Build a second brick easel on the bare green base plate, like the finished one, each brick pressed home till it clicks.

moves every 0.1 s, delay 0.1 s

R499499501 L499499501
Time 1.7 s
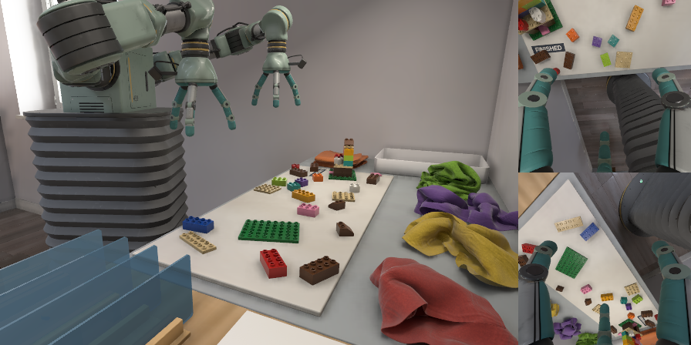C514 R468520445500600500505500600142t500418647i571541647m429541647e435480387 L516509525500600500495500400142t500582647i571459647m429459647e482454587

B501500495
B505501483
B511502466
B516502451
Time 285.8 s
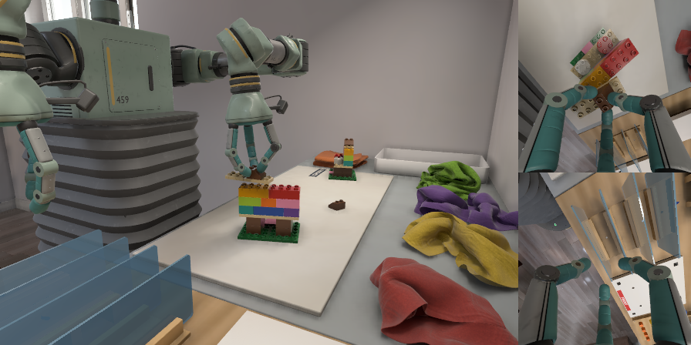C514 R430531350500600500514500401047t500468647i528516647m473516646e361476336 L504538419511599497594489468023t500514642i522492645m480493645e523479487

L519504507500490499500
L511504505500494499500
L504503503
L501501502
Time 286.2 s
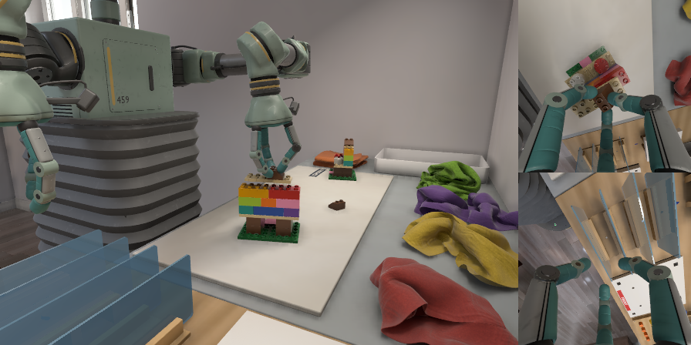C514 R429531350500600500514500401047t500468647i528516647m473516646e360476336 L511540421512599498597488480023t500513642i522492645m480493645e524480490

hold
hold
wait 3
L499500501499499500500
L499502500
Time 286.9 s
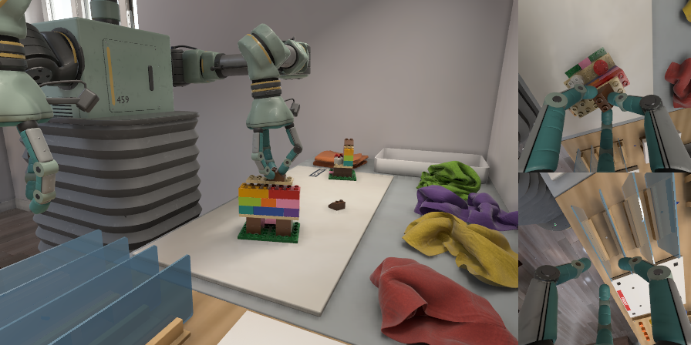C514 R429531350500600500514500401047t500468647i528516647m473516646e360476336 L511540421512599498597488481023t500513642i522492645m480493645e524480490

L499502501
L499502501500499500500
L499502501
L499503501e500508498
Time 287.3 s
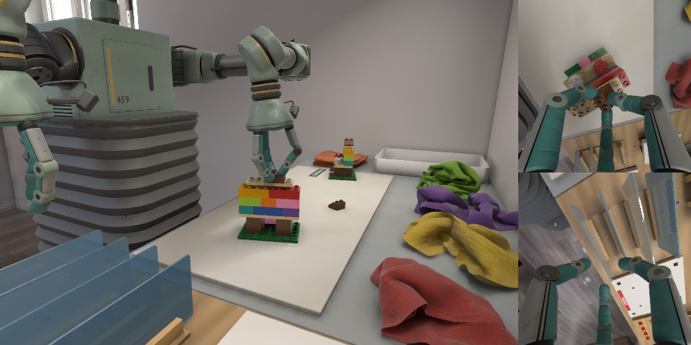C514 R429531350500600500514500401047t500468647i528516647m473516646e360476336 L511541421512599498598488482023t500513642i522492645m480493645e524481489

L500503501
L500502502
hold
hold
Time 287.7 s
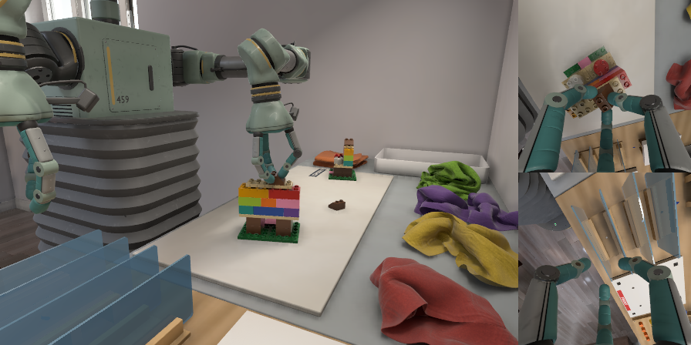C514 R429531350500600500514500401047t500468647i528516647m473516646e360476336 L511542421512599498598488482023t500513642i522492645m480493645e524483489

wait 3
L499500501t500499499i492502497m508502497
L499499501t500501500i499500500m501500500
Lt500502500i501499500m499499500
L500498502t500503500i502498500m498498500
L500494502t500504501i503498500m497498500
L500489502t500509502i505495500m494495500
L501482503499497500500t500511503i504495501m495494501
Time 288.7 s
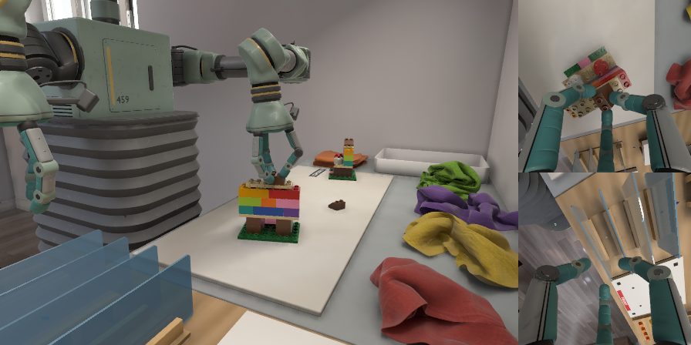C514 R430532350500600500514500401047t500468647i528516647m473516646e360476336 L511541421512599498598488482031t500518643i525490646m477491645e524482489

L504480506499492500500t500511503i501496501
L510483512498484501500i500497501m499496501
L516490518497476502500t500504501
L521498523497468503500
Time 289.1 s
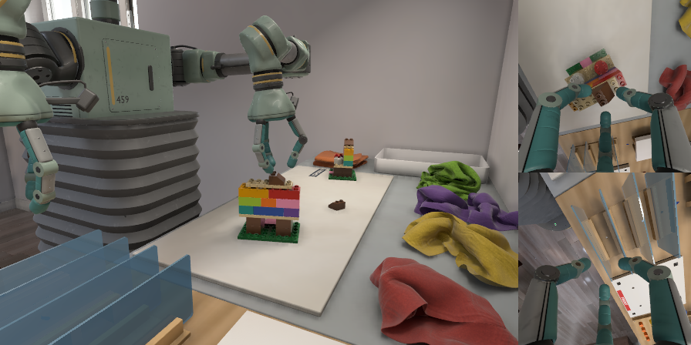C514 R429531350500600500514500401047t500468647i528516647m473516646e360476336 L513535423512599498599488495045t500529646i528485647m473485646e526479493

L524504527496462503500
L526511528497460503500t500501500
L526516528497459502500
L526519528497460502500
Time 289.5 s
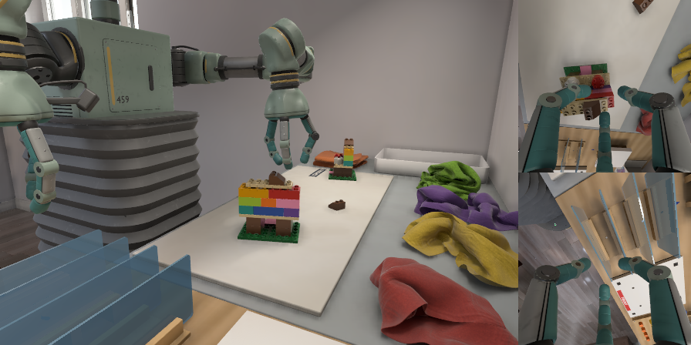C514 R430531350500600500514500401047t500468647i528516647m473516646e360476336 L522538432509600499591493540046t500531646i528485647m473485646e528485504

L526519528497460502500
L526518528497459502500
L526518528498459503500
L526518528498459502500
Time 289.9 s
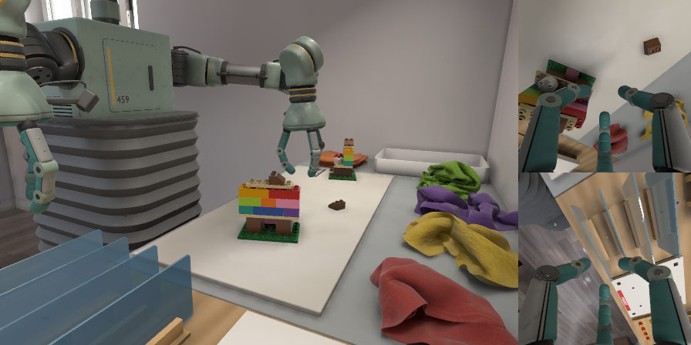C514 R429531350500600500514500401047t500468647i528516647m473516646e360476336 L531545442507600499559497580047t500531646i528485647m473485646e529494514

L526519528498460502500
L526520528499460502500
L526521527499460502500
L525522527499461502500
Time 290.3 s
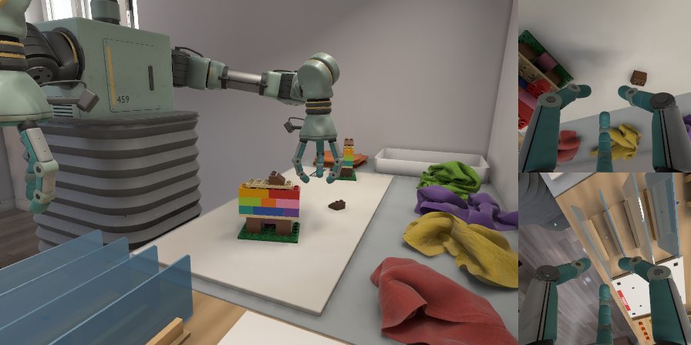C514 R429531350500600500514500401047t500468647i528516647m473516646e360476336 L541552452504600500513500599047t500531646i528485647m473485646e528501522

L524522526499463502500
L522520524499466502500
L519518520500471501500
L515515516500476501500
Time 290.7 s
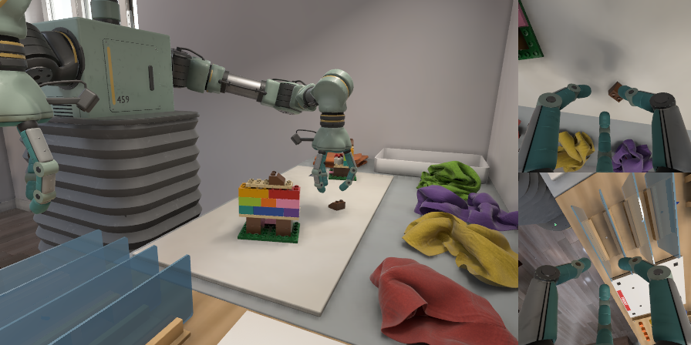C514 R430531350500600500514500401047t500468647i528516647m473516646e360476336 L549559460501600500472500596047t500531646i528485647m473485646e526507527

L511512513500482500500
L507507509500487500500
L504504506500492500500
L502501503
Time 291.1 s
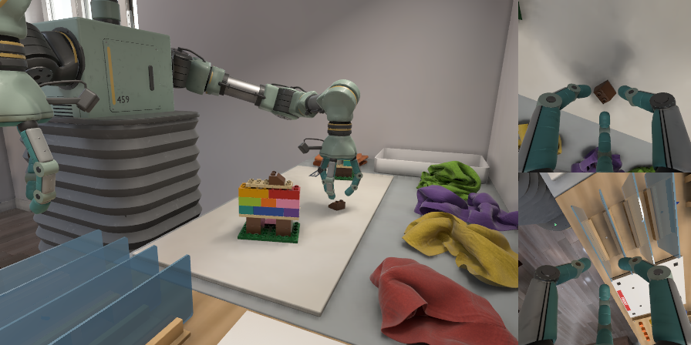C514 R430531350500600500514500401047t500468647i528516647m473516646e360476336 L554565465500600500447500585047t500531646i528485647m473485646e525511529

L500500502
hold
hold
hold
hold
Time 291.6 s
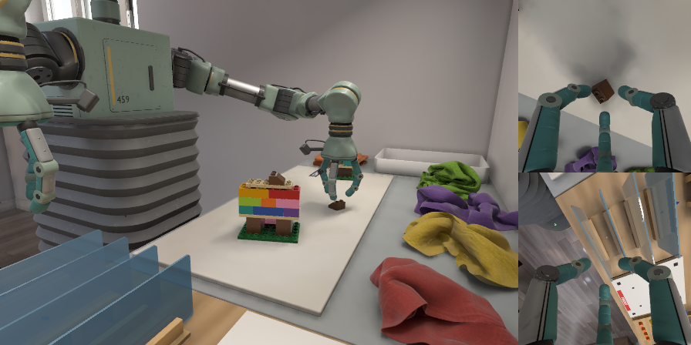C514 R430531350500600500514500401047t500468647i528516647m473516646e360476336 L554565465500600500445500584047t500531646i528485647m473485646e525511529

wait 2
L500502501
L500506501
L499510501
L499512501
L499511501
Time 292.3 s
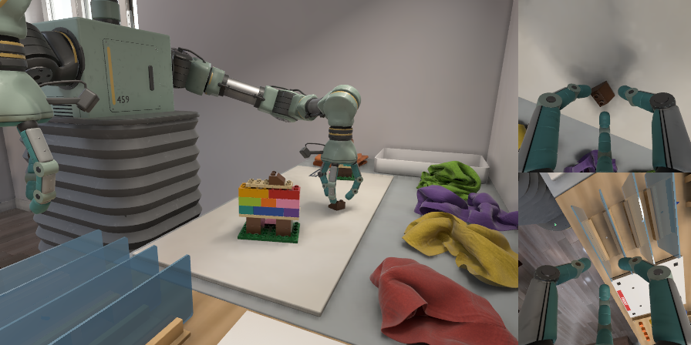C514 R430531350500600500514500401047t500468647i528516647m473516646e360476336 L554568465500600500446500584047t500531646i528485647m473485646e524513529

L500509501
L499505501
hold
hold
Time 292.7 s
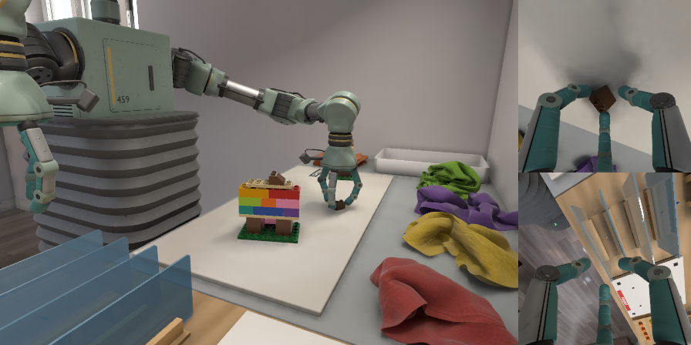C514 R430531350500600500514500401047t500468647i528516647m473516646e360476336 L554571465500600500445500584047t500531646i528485647m473485646e523514529

L500499501
hold
Lt500497500i496502500m503502500
Lt500490500i491505500m509505500
Lt500497500i495502499m504502499
Lt500499500i498501500m502501500
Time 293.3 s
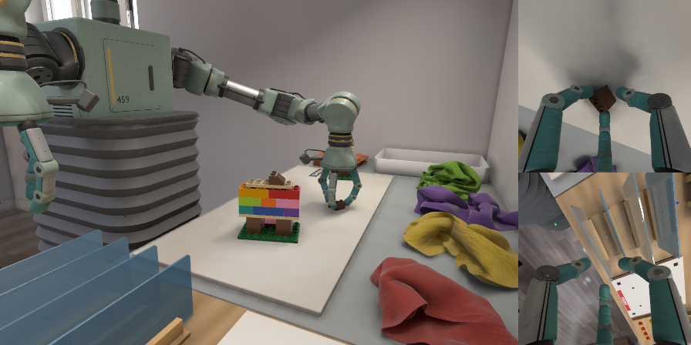C514 R430531350500600500514500401047t500468647i528516647m473516646e360476336 L554571465500600500445500584035t500525646i523488647m478487647e523514529

Lt500500501i498500499m502501499
Lt500494498i491504497m508504497
Lt500489496i485508494m514508494
Lt500487495i482509492m517509492
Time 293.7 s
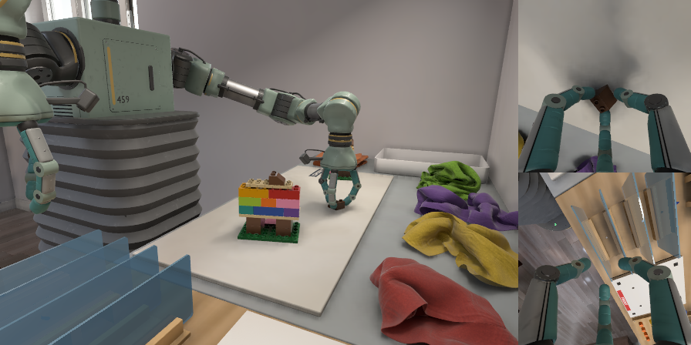C514 R429531350500600500514500401047t500468647i528516647m473516646e360476336 L554571465500600500445500584030t500521645i521490646m478490646e523514529

Lt500492497
hold
L499498501t500498499m517504493
L499494501500502500500
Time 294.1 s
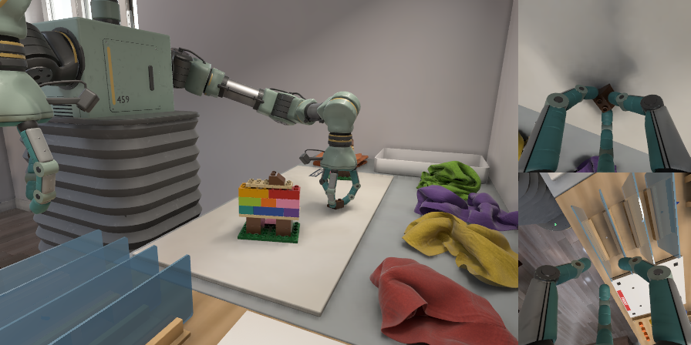C514 R430531350500600500514500401047t500468647i528516647m473516646e360476336 L554571465500600500446500584024t500515643i521492645m479493645e523514529

L498490500500505500500
L495487497500514500500
L491486494500524500500i483504492
L488484491500536500500m518504493
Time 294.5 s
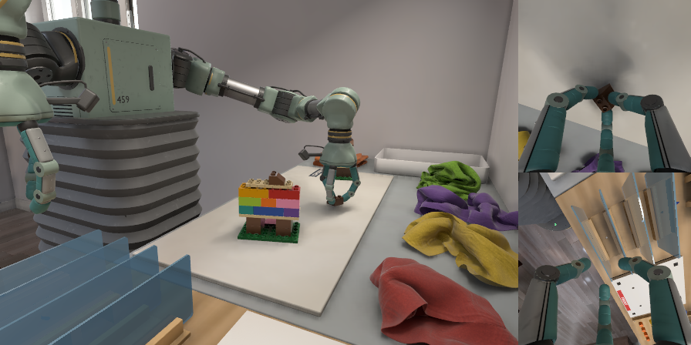C514 R430531350500600500514500401047t500468647i528516647m473516646e360476336 L553568464500600500459500591024t500515643i521493645m479493645e525511528

L486483489500544501500
L484482488500549501500t500499500i483503493m518503493
L483483488499550501500
L483483488499550501500e504486492
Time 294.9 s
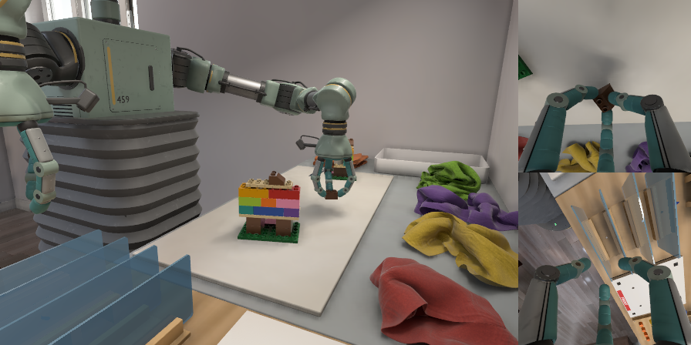C514 R429531350500600500514500401047t500468647i528516647m473516646e360476336 L548562460500600500508500600024t500515643i521493645m479492645e526506527

L484484488499550501500
L484483487500551501500i482503493
L484484487500551501500
L483484487499551501500
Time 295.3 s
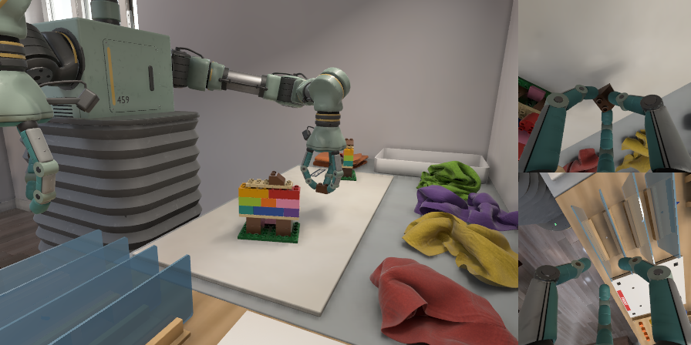C514 R430531350500600500514500401047t500468647i528516647m473516646e360476336 L542556454499600501571501570024t500515643i521492645m479492645e528499523

L483485488499551501500
L484485488499551501500i482502492m519502492
L484485488499551501500
L483486487499551501500
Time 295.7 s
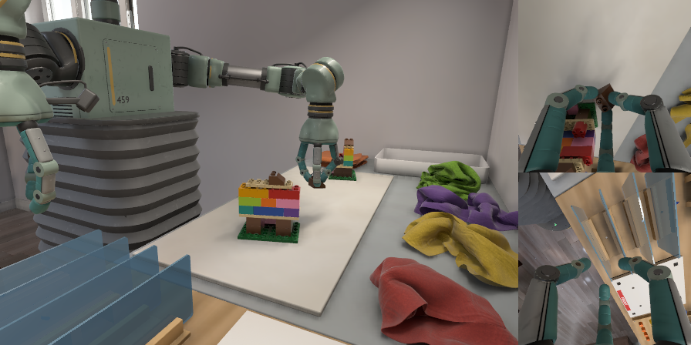C514 R429531350500600500514500401047t500468647i528516647m473516646e360476336 L536551449498600501599502514024t500515643i521492645m479492645e529492519

L483486488498551501500
L484485487498551501500
L484484488498551501500
L484484488498551501500
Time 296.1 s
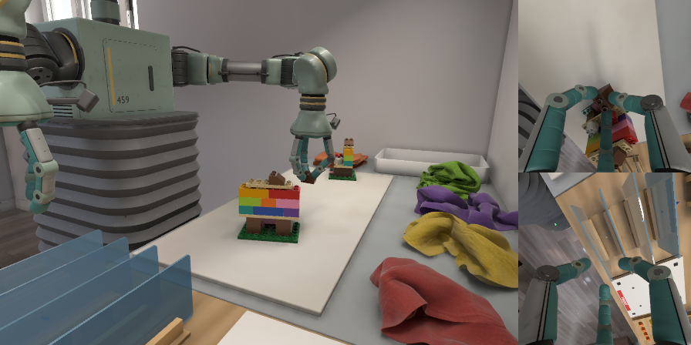C514 R429531350500600500514500401047t500468647i528516647m473516646e360476336 L530546444497600501587503452024t500515643i521492645m479492645e529485514

L483484488498551501500
L484484487498551501500i481502493
L484484487498551501500
L484484488498551501500i481501493
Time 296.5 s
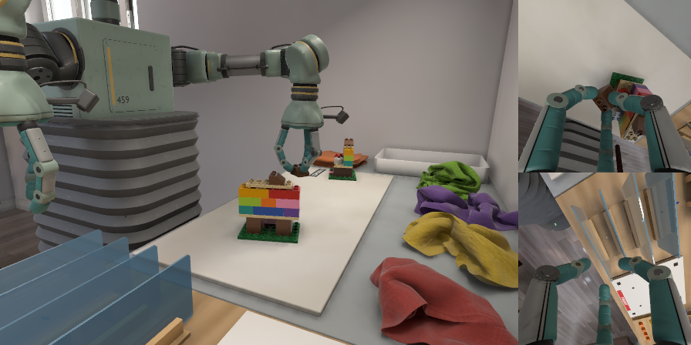C514 R429531350500600500514500401047t500468647i528516647m473516646e360476336 L524541439496600501541502409024t500515643i521492646m479492645e529478509

L484484488498551501500i481502492
L484485488498551501500m519502493
L483487488498551501500e496490483
L483489487497551501500t500501500e496491484
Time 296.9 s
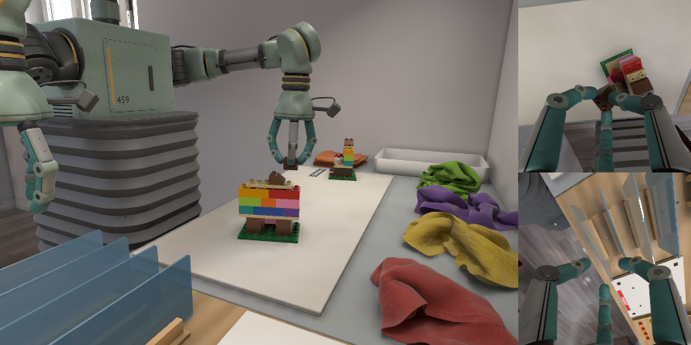C514 R429531350500600500514500401047t500468647i528516647m473516646e360476336 L519536434496600501478500402024t500514643i521491646m479491646e527472504

L483491488497552501500m519502492
L484493487497552501500
L483495488498552502500
L484497487497551502500i481502492
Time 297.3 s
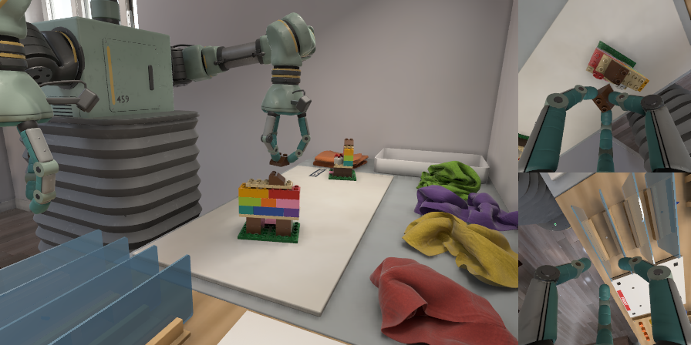C514 R429531350500600500514500401047t500468647i528516647m473516646e360475336 L513534429495600501424497436024t500515643i521492646m479491646e526468498

L484498488497550501500
L486500490497546501500
L487500491497540501500
L490500493498532501500
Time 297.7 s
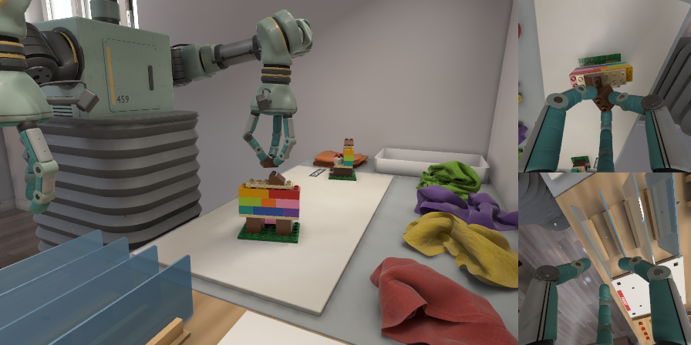C514 R429532350500600500514500401047t500468647i528516647m473516646e360475336 L508534425494600501402494483024t500515643i521491646m479491646e524466494

L491500494498526501500
L494501497499518500500
L496501499499511500500
L498500500499505500500
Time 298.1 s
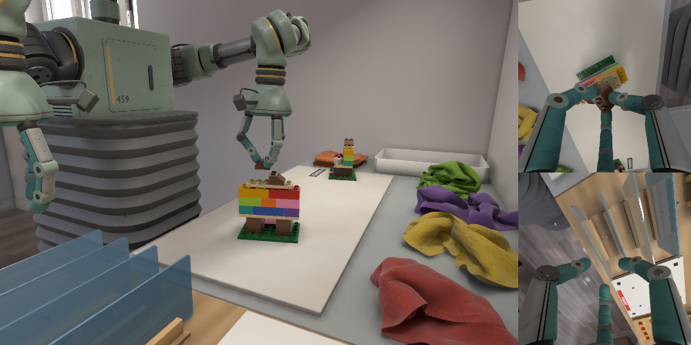C514 R429531350500600500514500401047t500468647i528516647m473516646e360475336 L505534422494600501401493513024t500515643i521491646m479491646e523465490

hold
L499499501500501500500t500501501
Li481501492
hold
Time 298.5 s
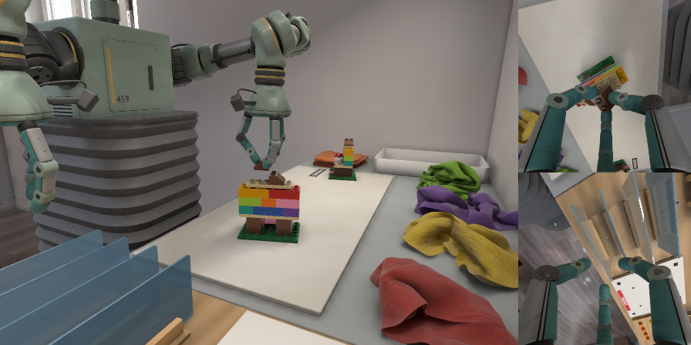C514 R430531350500600500514500401047t500468647i528516647m473516646e360475336 L505534422494600501402494517025t500516643i521491646m479491646e523465490

hold
Lt500496498i484506493m516506493
hold
Lt500497498
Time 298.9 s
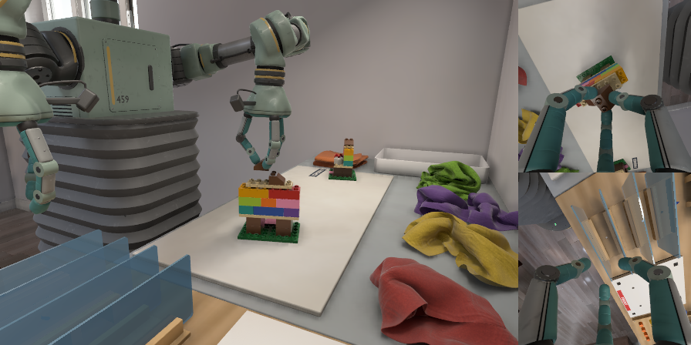C514 R429531350500600500514500401047t500468647i528516647m473516646e360475336 L505534422494600501402494517024t500515643i521492646m479493645e523465490

Li483504493m517504493
hold
hold
L499501502t500499500m517503493
L499502502499501499500
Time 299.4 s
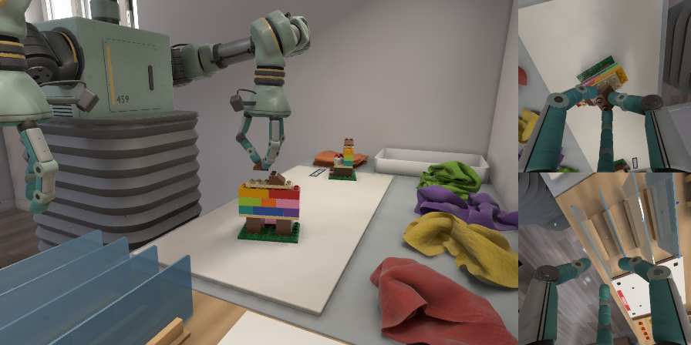C514 R429531350500600500514500401047t500468647i528516647m473516646e360475336 L505535422494600501402494517023t500514642i521493646m479493645e523465490

L499505502
L499507502499502498500i482503493
L499509502
L499508502m518503493
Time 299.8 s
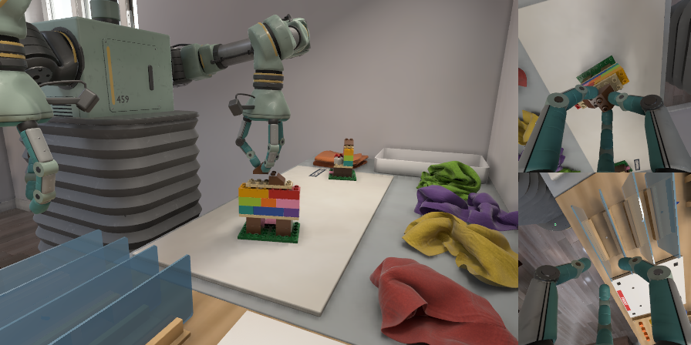C514 R429531350500600500514500401047t500468647i528516647m473516646e360475336 L505537422495600501402495519024t500515643i521493646m479493645e523466490

L499507501
L499505501
Li482502493m518502493
hold
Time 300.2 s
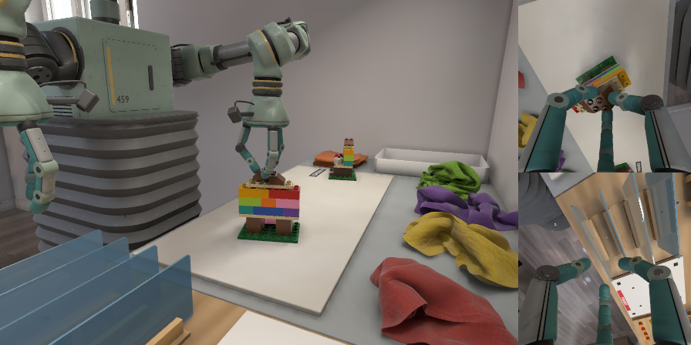C514 R429531350500600500514500401047t500468647i528516647m473516646e360475336 L505540422496600501402496519024t500514643i521493646m479493645e523468490

Li482502492
hold
Li481502492
hold
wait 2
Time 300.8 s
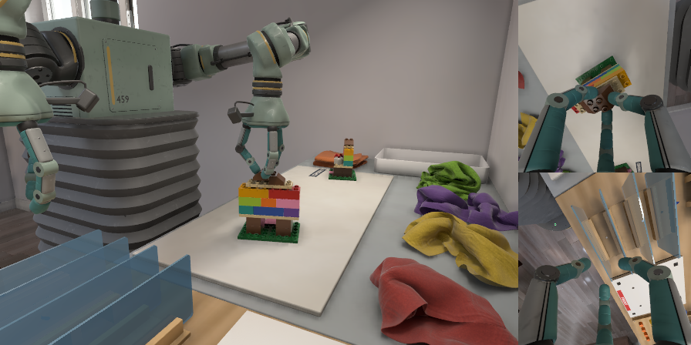C514 R429531350500600500514500401047t500468647i528516647m473516646e360475336 L505540422496600501402496519023t500514643i521492646m479492646e523468490

hold
L500499502500499500500t500501500
L501499501501499500500m519502492
L501500501
L500501501
L499502502
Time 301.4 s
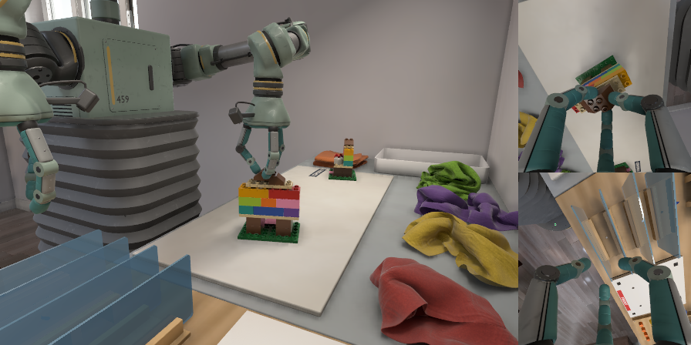C514 R429531350500600500514500401047t500468647i528516647m473516646e360475336 L505540422496600501402495518024t500515642i521492646m479492645e523468489

L499503502
L499503502i481502492
L500504502
L499506502
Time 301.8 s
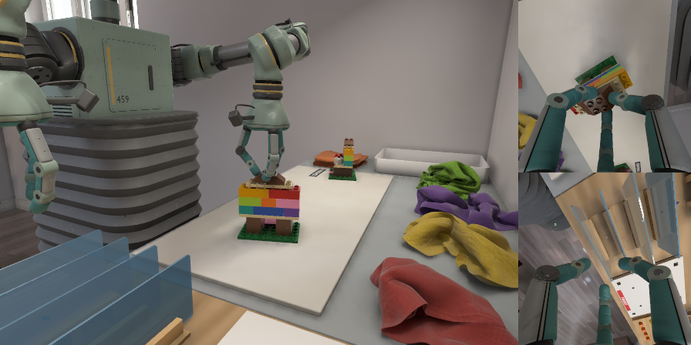C514 R429531350500600500514500401047t500468647i528516647m473516646e360475336 L505541422496600501402495518024t500515642i521492646m479492645e523469489

L499508503t500500501
L500510503
L500511503
hold
